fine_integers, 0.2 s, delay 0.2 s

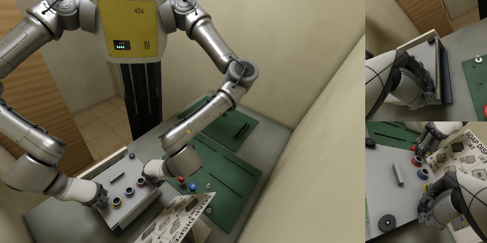R 629 -166 132, -1 -2 -100, 20 98 -2, 17, tips 16 35 134, 26 69 135, 7 68 136, -11 45 61. L 583 51 131, 0 0 -100, 49 87 0, 17, tips 16 -34 134, 26 -69 136, 6 -66 135, -11 -46 61. Base. Camera 923 49 752, -72 18 -67, 19 98 6
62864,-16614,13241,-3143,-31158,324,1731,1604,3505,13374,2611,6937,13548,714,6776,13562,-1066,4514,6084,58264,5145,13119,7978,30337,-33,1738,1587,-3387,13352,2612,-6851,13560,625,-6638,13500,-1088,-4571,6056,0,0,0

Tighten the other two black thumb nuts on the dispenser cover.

62662,-16607,13307,-14657,-27797,63,274,1680,5098,12886,2394,6056,13274,662,5754,13155,-1064,4614,6028,58262,4888,13103,18895,25099,28,228,1664,-4818,12888,2445,-5804,13270,632,-5992,13258,-1087,-4641,6034,3,-2,5
